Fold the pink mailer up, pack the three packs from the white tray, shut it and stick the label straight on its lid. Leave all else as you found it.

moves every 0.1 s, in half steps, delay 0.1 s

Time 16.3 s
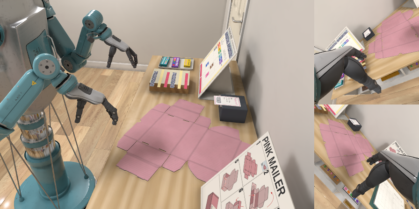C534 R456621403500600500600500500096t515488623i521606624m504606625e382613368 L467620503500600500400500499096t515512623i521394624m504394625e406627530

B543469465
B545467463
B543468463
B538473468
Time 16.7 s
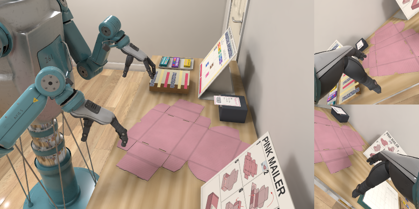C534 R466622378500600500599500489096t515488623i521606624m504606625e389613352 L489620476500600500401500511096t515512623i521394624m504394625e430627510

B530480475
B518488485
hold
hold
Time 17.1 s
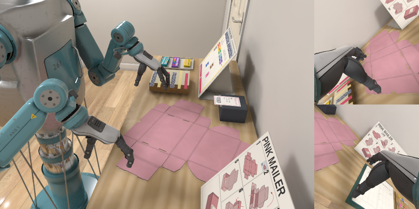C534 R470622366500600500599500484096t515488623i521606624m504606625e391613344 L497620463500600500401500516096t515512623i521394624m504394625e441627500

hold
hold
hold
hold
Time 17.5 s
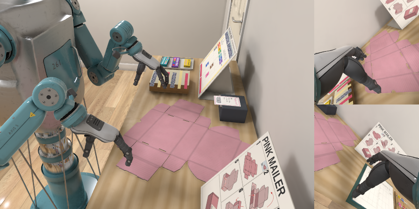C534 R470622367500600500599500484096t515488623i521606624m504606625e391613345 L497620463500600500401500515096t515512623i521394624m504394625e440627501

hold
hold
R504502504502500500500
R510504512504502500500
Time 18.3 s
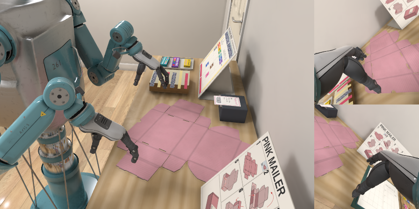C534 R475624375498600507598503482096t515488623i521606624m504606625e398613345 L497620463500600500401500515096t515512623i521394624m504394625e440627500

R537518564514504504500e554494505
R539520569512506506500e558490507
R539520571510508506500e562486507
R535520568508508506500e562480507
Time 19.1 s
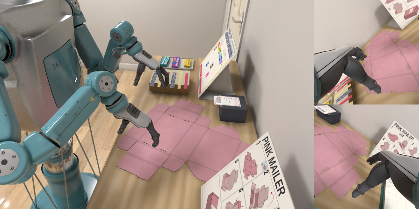C534 R489633401492598517595513472096t515488623i521606624m504606625e423606348 L497620463500600500401500515096t515512623i521394624m504394625e441627500

R520522526494510502500e544468505
R516520516492510500500e536470504
R514516508492508500500e528474502
R510512504494506498500e522480502
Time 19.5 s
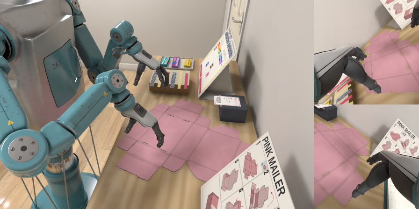C534 R492637405492599512593512464096t515488623i521606624m504606625e431600349 L497620463500600500401500516096t515512623i521394624m504394625e440627501

R508508502496504498500e514486500
Re508492500
R502500500500502500500
hold
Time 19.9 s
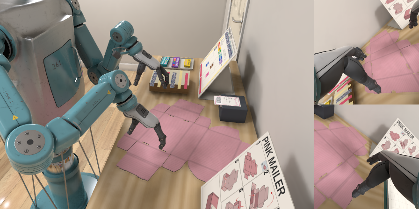C534 R494638405493599510592510462096t515488623i521606624m504606625e433598349 L497620463500600500401500515096t515512623i521394624m504394625e440627500

hold
R500508500 L530512520500510502500e523496542
R500516500 L561526541500518504500e547490587
R500524500 L583536555498524506500e557480611
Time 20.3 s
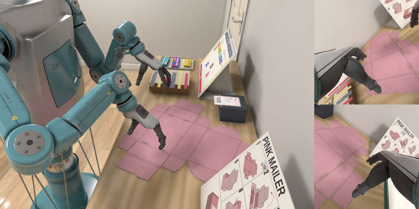C534 R494640405493599510592510462096t515488623i521606624m504606625e433599349 L502622467499600500402499522096t515512623i521394624m504394625e445626509

R500528500 L589538559498526508500e553472611
R500530498 L591538561498526508500e541468587
R500532500 L593538561498526506500
R502534500 L595538561496528506500
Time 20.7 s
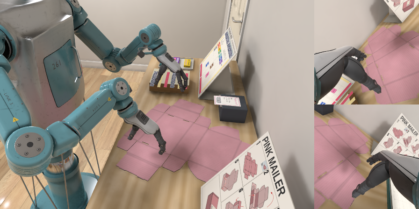C534 R494646405493599510592510462096t515488623i521606624m504606625e431601350 L521630480493600501409493540096t515512623i521394624m504394625e455619526

R502534500 L595538561496528506500
R500532500 L595540559498526504500
R500532500 L589548555498524504500
R500532500 L571566545498520502500
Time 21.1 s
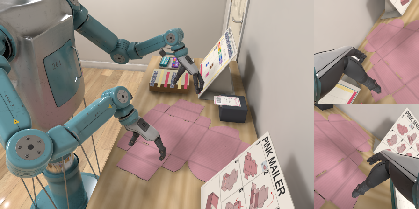C534 R494653405493599510592510462096t515488623i521606624m504606625e430603351 L540639492488599501418490557096t515512623i521394624m504394625e464610530

R500530500 L550584529500512500500
R500524500 L526590512500506500500
R500520498 L510582502
L502552500
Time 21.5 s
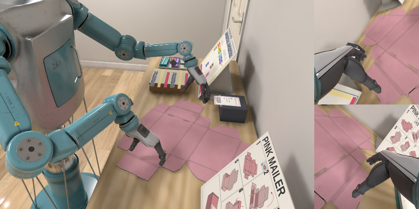C534 R494659405493599510592510462096t515488623i521606624m504606625e429605352 L547657496487599501422489562096t515512623i521394624m504394625e467608527

R500502500 L500520500
R500500500
hold
hold
R500520498 L500520498
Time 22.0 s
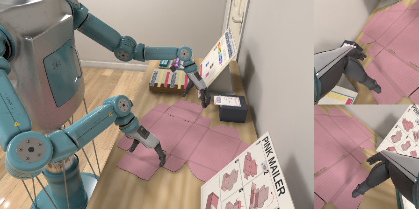C534 R494659405493599510592510462096t515488623i521606624m504606625e429605352 L547659495487599501422490562096t515512623i521394624m504394625e466608527

R498538498 L498538498
R498542498 L498542498
R498534500 L498534498
R492522504 L494522502
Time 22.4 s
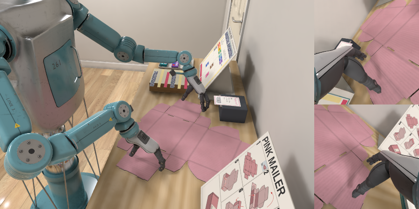C534 R494666405493599510592510462096t515488623i521606624m504606625e427608353 L547666495487599501422489562096t515512623i521394624m504394625e466608525

R486512506 L486512506
R484506502500496500500 L474508508502496500500
R484506494502492502500e492490482 L462508506502494502500
R482504486502490502500m500496501 L450506505500492502500m500503501
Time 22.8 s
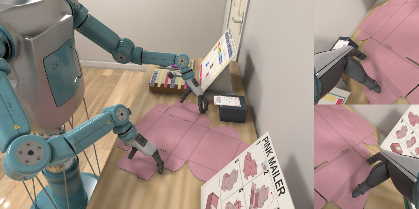C534 R492668405494599510593509463096t515488623i521606624m504610624e425608352 L544668496489599500421491560096t515512623i521394624m504391624e461614528

R478504482500490502500 L444506505500490504500m500504501
R476504482500490504500m499495501 L438506503502488504500m501505501
R476504482500488504500m499495501 L436506503502486504500m501506501
R476504480502486502500 L430506501500486504500m501506502
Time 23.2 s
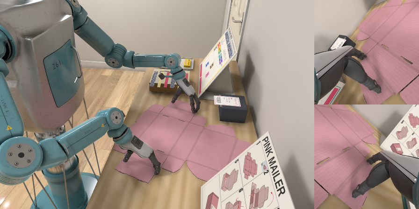C534 R488668402493599509595509471096t515488623i521606624m505608625e422605347 L532668496489599499416491554096t515512623i521394624m504391624e449622534

R476506480502486502500m499495502 L428506501500488504500m501506502
R474504480500486504500 L426506501502486504500
R472504480500486504500 L424506501502486504500
R472506482500488504500m498495501 L424506501502486506500m500505501
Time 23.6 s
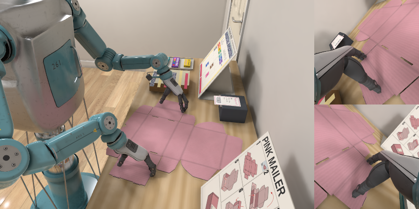C534 R483667398492599509598509481096t515488623i521606624m505607626e417602341 L518668496490599498411492545096t515512623i521394624m504393625e435628538

R474506482500488504500 L424506499502486506500
R474506484500486504500 L424506499502486504500
R474506484502486504500 L426506497500486504500
R476506486502488504500 L430506497500488506500
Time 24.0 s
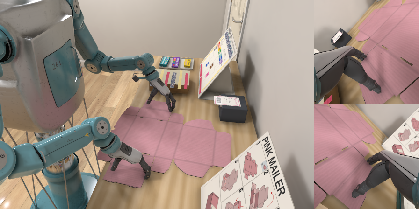C534 R479668394492599508599509491096t515488623i521606624m503606625e412599337 L503668496490599497407492536096t515512623i521394624m504394625e421631540

R476506486500490504500 L436506497502488506500
R474506492500492504500m500497501 L444506499502492504500e450506495
R470506498 L454506501500496504500
R470506502 L464506504
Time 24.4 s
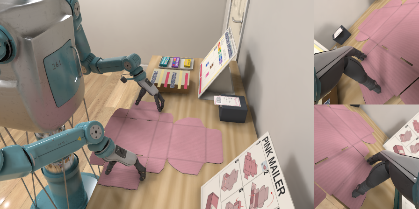C534 R474668392491599507600509498096t515488623i521606624m503607625e409596335 L491668495490599496405492530096t515512623i521394624m504394625e410632540

R474506504 L472506506
R478506502 L478506504m501503501
R482506502m501495500 L484506504
L490506502
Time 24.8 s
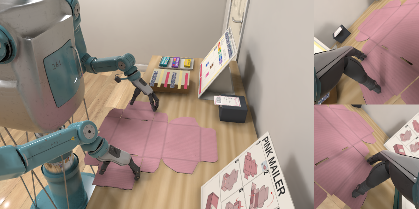C534 R470668393491599507600509498096t515488623i521606624m503607625e406596334 L486668496490599496405492529096t515512623i521394624m504394625e406632541

Lm500504501
hold
hold
R498480498500496502500 L504482498502504504500
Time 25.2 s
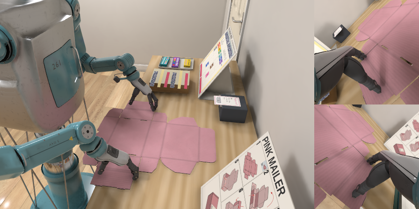C534 R469668393491599507600509498096t515488623i521606624m504606625e406596334 L486668496490599496405492529096t515512623i521394624m504393625e406632541

R494460494500492502500m501496502 L510462492502508504500
R472464486496484498500m500500501 L514462484502520500500m500501500
R440484479494474494500m500503500 L512480476502532498500m500498499
R422494481494466490500 L510490474500536496500m500497499
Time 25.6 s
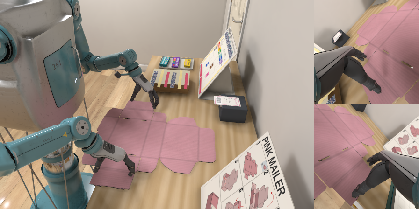C534 R463662390492600504599507509096t515488623i521606624m504604626e401589329 L488662493489599499410491542096t515512623i521394624m504396626e414631542

R420498487496464490500m500503499 L510494472500538496500
R422504501498466490500 L512494472500538496500
R422506513500468490500 L512494472500538496500
R422508523504468492500 L512496470500536496500
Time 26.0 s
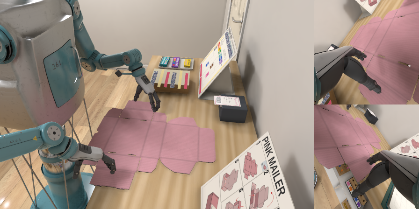C534 R447662390500600500594500534096t515488623i521606624m504607625e389580326 L491660487492600502425493565096t515512623i521394624m504394625e422630544

R424508531506468492500 L512496470500536496500
R428510535506470492500 L514498468500538496500
R430510535506470490500 L514498466500538496500
R430512537506470490500 L514500464498538496500
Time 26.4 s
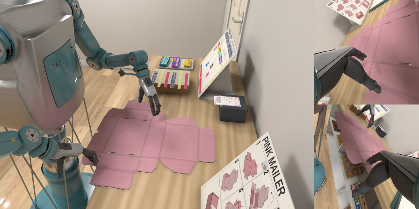C534 R431664397506600505584492554096t515488623i521606624m504607625e384577325 L494660481496600504445494583096t515512623i521394624m504394625e431628544

R431514539506472490500 L512502464498538498500
R439520547506478492500 L514504462498536498500
R447528555506484492500e498546514 L514504462496536498500
R457532557508492492500 L515506460496538500500
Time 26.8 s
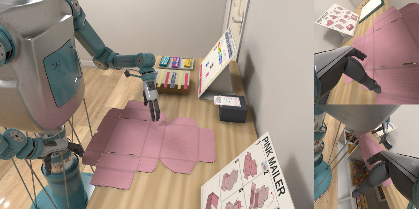C534 R418668407512599511573484567096t515488623i521606624m504607625e381583327 L497660473499600503470497595096t515512623i521394624m504394625e439626540

R467532554508498492500 L515508458496538500500
R480522534 L515508456496538500500
L513506456496536500500
L515506456498534498500
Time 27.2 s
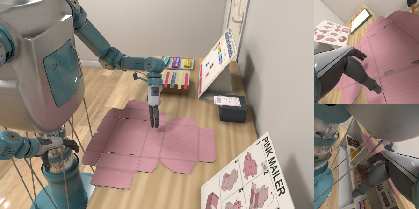C534 R414672414515598514572479566096t515488623i521606624m504607625e380591330 L500662464499600501497499600096t515512623i521394624m504394625e449623532

L513506460498530498500
L506504476498520500500
L502502492
hold
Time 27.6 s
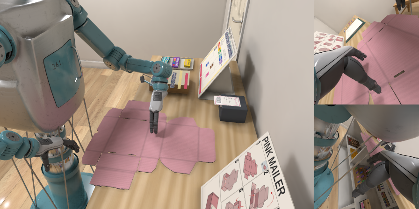C534 R414672414515598514572479567096t515488623i521606624m504607625e380591330 L501663458500600500513500599096t515512623i521394624m504394625e454620527

hold
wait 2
L500502502
hold
hold
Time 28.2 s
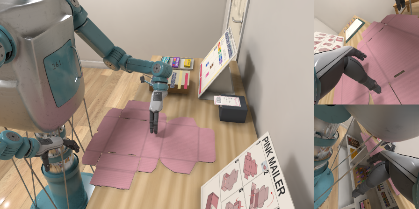C534 R414672414515598514572479567096t515488623i521606624m504607625e380591330 L501663458500600500512500599096t515512623i521394624m504394625e453620527

hold
R502500500 L502500500 B499500500
R506500500 L506500500 B497500500
R512500498 L512500498 B494500500
R516500498 L518500498 B491500500
R522500498 L522498498 B489499500
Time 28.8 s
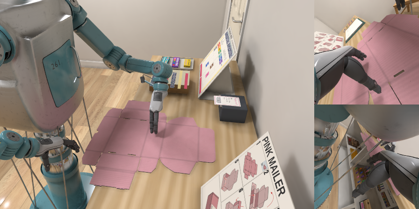C534 R414672414515598514572479566096t515488623i521606624m504607625e379591330 L501663458500600500512500599096t515512623i521394624m504394625e453619526

R526500498 L524498498 B488499500
R528500496 L528500496 B487499500
R530500496 L530500496 B486499500
R528500498 L528500498 B486499500
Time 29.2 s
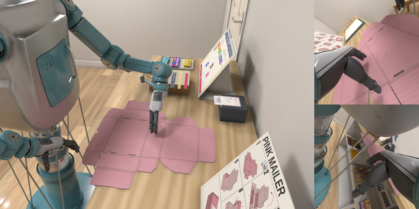C534 R414672414515598514572479567096t515488623i521606624m504607625e375592331 L502663458500600500512500599096t515512623i521394624m504394625e451617523

R526500498 L526498498 B487499500
R524500498 L524500498 B488499500
R522500498 L522500498 B490500500
R516500498 L516500498 B493500500
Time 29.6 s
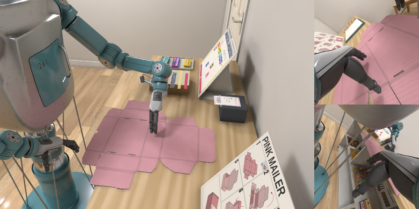C534 R414672414515598514572479567096t515488623i521606624m504607625e372592331 L501663459500600500512500599096t515512623i521394624m504394625e449614521

R510500498 L510500498 B496500500
hold
hold
hold
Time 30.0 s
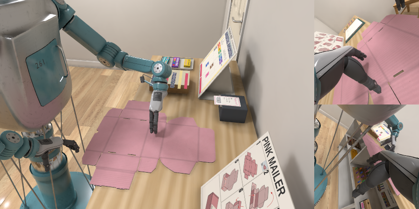C534 R414672414515598514572479567096t515488623i521606624m504607625e372592332 L501663458500600500512500599096t515512623i521394624m504394625e448613520

hold
Rt502501500i500503499m500498500
R500500500t499508501i501507497m500485501
Rt498518503i502506497m499484501
Rt496529503i503506497m498487502
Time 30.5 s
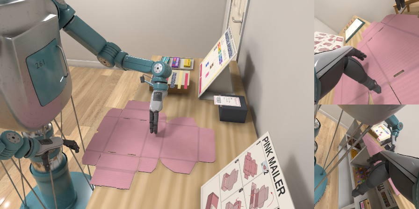C534 R414672414515598514572479566096t516492624i522609623m504599626e372592332 L501663459500600500512500599096t515512623i521394624m504394625e448613520

Rt498530501i502506497m499485499
Rt501532497m501485498
Rt504531494i501506497m502485498
Rt505529491i501506497m501485497
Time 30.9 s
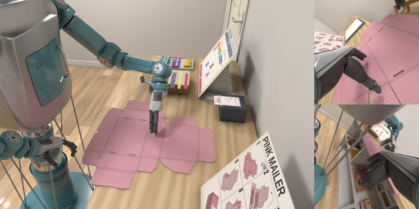C534 R414672414515598514572479566053t513528625i524611622m504580625e372592332 L501663459500600500512500599096t515512623i521394624m504394625e448613520

Rt506527488i501506497m501486496
Rt506525485i500506497m500486495
Rt506523482i500506497m500487494
Rt505521481i500506497m500487494
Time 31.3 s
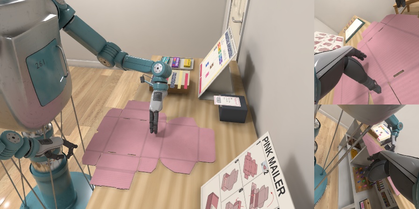C534 R414672414515598514572479566013t520561611i524615620m505563620e372592332 L501663459500600500512500599096t515512623i521394624m504394625e448613520

Rt504517482i501506497m500488493
Rt503513485i501506496m500488492
R500518504500502500500i501506496m500489491 L502510502
R500548508502504498500i500506496m501490491 L508526508
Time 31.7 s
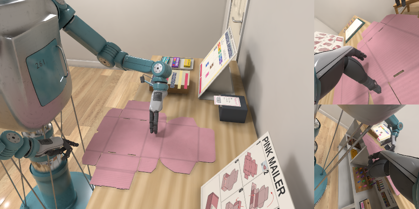C534 R414673414515598514572479566000t526581590i525621617m504548611e372593332 L501663459500600500512500599096t515512623i521394624m504394625e448613520

R502576512502508496500i500506496m501491490 L508534510
R504588516502508496500i500506496m500491490 L504530506
R518582516504508496500i501506496m500492490 L500520502
R538562514504506496500i501506496m500493490e510550538 L500512502
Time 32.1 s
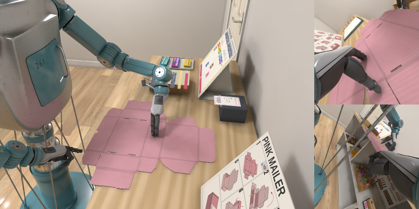C534 R416690418519597516575476562000t526583587i525627613m505535598e369606340 L503669460500600499512501599096t515512623i521394624m505395625e448613519

R554536513504502496500i501505496m500494489 L500512502504500500500m499499501
R560512511504500494500i500505495m500495489
R546480509504500492500i500505495m500497491 Lm498499501
R524444506506500492500i500506494m500499493
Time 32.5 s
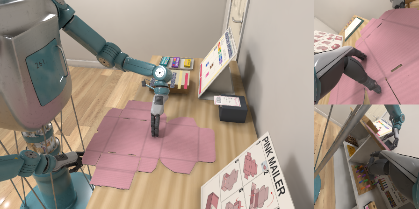C534 R426695420522596518575472560000t526583587i526632609m505528586e373611344 L503669460500600498512502599096t515512623i521394624m505394625e448613519

R512420504506500492500i501508492m500501495 Lm498498501
R510414504508500490500i501509491m500501496
R518418506510500488500i501509490m500502496e498468476 Lm498498501
R530422506512500484500i501508490m500502496e500476482 L498512500
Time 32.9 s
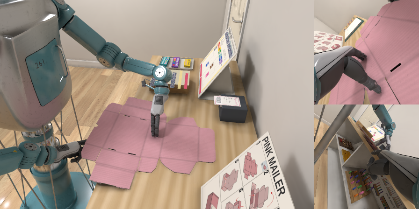C534 R429678421528593523572464559000t526584587i526641600m505529579e373604339 L503669460500600498512502599096t515512623i521394624m505394625e448613519

R542428505514500482500i501505493m500502496 Lm497498500
R552434505516500482500i501504494m500502496
R564438505516500482500i501502497m500502496
R572442505516500480500i500499500m500502496 Lm498498500
